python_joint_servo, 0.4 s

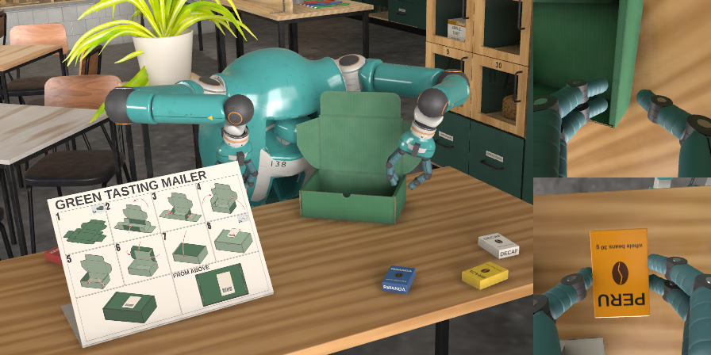R joints 106 88 -70 115 119 -102 -35, 376 -287 916, -38 1 -92, 2 100 0, 49, tips 0 -35 145, 12 31 146, -12 31 146. L joints 105 56 -64 85 109 -101 -77, 506 139 882, -32 -13 -94, 62 72 -31, 28, tips 0 23 144, 12 -22 146, -12 -22 146. Torso joints 373. Base. Camera 2121 -964 1608, -86 38 -34, 42 90 -5
right.servo_j([1.852, 1.544, -1.217, 2.000, 2.084, -1.785, -0.616])
right.gripper.move(0.049)
right.move_thumb(0.000, -0.035, 0.145)
right.move_index(0.012, 0.031, 0.146)
right.move_middle(-0.012, 0.031, 0.146)
left.servo_j([1.831, 0.982, -1.110, 1.486, 1.900, -1.761, -1.341])
left.gripper.move(0.028)
left.move_thumb(0.000, 0.023, 0.144)
left.move_index(0.012, -0.022, 0.146)
left.move_middle(-0.012, -0.022, 0.146)
torso.move(0.373)
base.move(0.000, 0.000, 0.000)

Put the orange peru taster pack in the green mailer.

right.gripper.move(0.034)
right.move_thumb(0.000, -0.020, 0.142)
right.move_index(0.012, 0.019, 0.144)
right.move_middle(-0.012, 0.019, 0.143)
left.servo_j([1.760, 0.969, -1.123, 1.546, 1.851, -1.693, -1.322])
left.gripper.move(0.019)
left.move_thumb(0.000, 0.019, 0.145)
left.move_index(0.012, -0.018, 0.146)
left.move_middle(-0.012, -0.015, 0.147)
